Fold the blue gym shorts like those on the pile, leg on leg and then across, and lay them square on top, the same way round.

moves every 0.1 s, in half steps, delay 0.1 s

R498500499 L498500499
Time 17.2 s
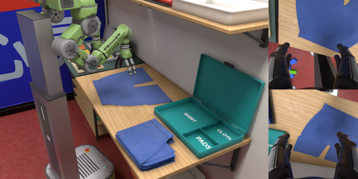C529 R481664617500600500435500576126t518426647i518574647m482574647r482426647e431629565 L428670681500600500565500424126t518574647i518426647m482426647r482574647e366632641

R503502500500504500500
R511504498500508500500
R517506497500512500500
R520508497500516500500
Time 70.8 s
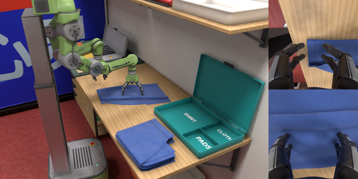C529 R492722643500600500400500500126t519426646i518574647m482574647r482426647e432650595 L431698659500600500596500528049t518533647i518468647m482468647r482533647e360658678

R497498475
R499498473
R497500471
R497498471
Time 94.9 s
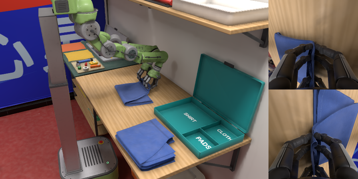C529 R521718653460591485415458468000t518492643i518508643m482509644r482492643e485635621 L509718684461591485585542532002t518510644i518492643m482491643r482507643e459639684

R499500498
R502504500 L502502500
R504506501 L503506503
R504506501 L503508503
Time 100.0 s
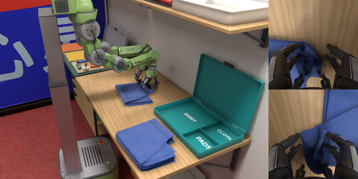C529 R524718654493600497406492465073t519455647i518544647m482544647r482456647e467650610 L513718685493600497593508535072t518545647i518456647m482456647r482544647e440652680

R498500500502500492500t500493500i500507500m500507500r500493500 L496500499502500492500t500506500i500493500m500493500r500507500
R498498500502500492500t500498500i500502500m500502500r500498500 L498498500504500493500t500501500i500499500m500498500r500501500
R496498499502500492500t500493500i500506500m500507500r500493500 L499498498504500493500t500506500i500494500m500493500r500506500
R496500499504500491500t500499500i500501500m500501500r500499500 L496500499504500491500t500501500i500499500m500499500r500501500
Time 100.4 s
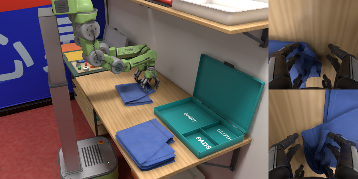C529 R524718654499600499406498465083t519450647i518549647m482549647r482451647e463653608 L513718685499600500594501535082t518549647i518451647m482452647r482549647e436654679

R496502499504500491500t500494500i500506500m500506500r500494500 L496500499502500490500t500506500i500494500m500494500r500506500
R499502498504500491500t500500499i500501500m500501500r500499500 L498502500502500490500t501500500i500499500m500499500r500501500
R499502498503500488500t500495500i500506500m500506500r500494500 L498502500505500489500t500505500i500494500m500494500r500506500
R498504500503500488500t500496500 L498504500505500489500t500505500i500495500m500494500r500505500
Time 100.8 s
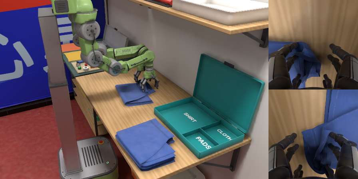C529 R524718654505600502406506465091t519447647i518553647m482553647r482447647e459655605 L513718685506600502594494535089t519553647i518447647m482448647r482553647e431656679

R500502500504500493500t500496500 L500502500502500492500
R504504501i500502499 L506504501
R513504505 L513504505
R523504507 L521504507
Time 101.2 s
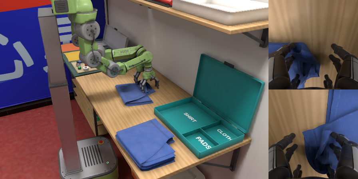C529 R525719654510599504407510466099t519442647i518558647m482557647r482443647e459656605 L514719686510599503593489535099t518558647i518443647m482442647r482557647e431657679

R527502508 L526502510
R529504509 L528502511
R528502511 L528502511m500501500
R528500511 L528502511
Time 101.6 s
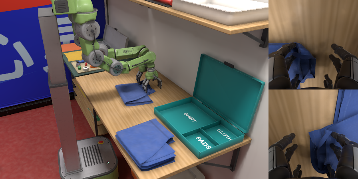C529 R531720656509600504407510466100t519442647i518558646m482558647r482443647e464653608 L519720688509599503593490535099t518558647i518443647m482441647r482557647e437655680

R527500508 L525500508
R525500508 L525498508
R523500507 L522498509
R522498509i500499501 L522500509
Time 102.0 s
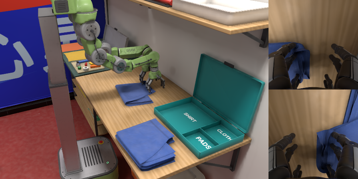C529 R537721659509599504407510466100t519442647i518559646m482558647r482443647e469650611 L525720690509599503593490535100t518558647i518442647m482442647r482557647e443652681

R523498507 L524500510
R525498508 L525498508
R523500507i500498501 L523498507
R522498509i500499500 L521498507
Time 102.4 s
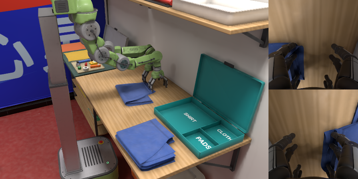C529 R542721661509599504407510466100t519442647i518558647m482558647r482443647e474647614 L531721692510599503593490535100t518558647i518442647m482442647r482557647e449649682

R521498507 L519498508
R519496507 L519498507
R519494507 L519494507
R519490507 L519488507
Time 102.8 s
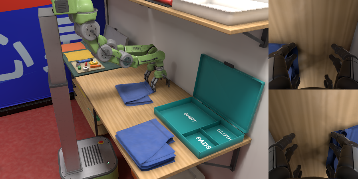C529 R547721662509599504407510466099t519442647i518558647m482558647r482443647e479643617 L535721694510599503593490535100t518558647i518442647m482442647r482557647e454646683

R515484506 L515484506
R511478505 L514480503
R506476501 L506476501
R502474500 L500474500
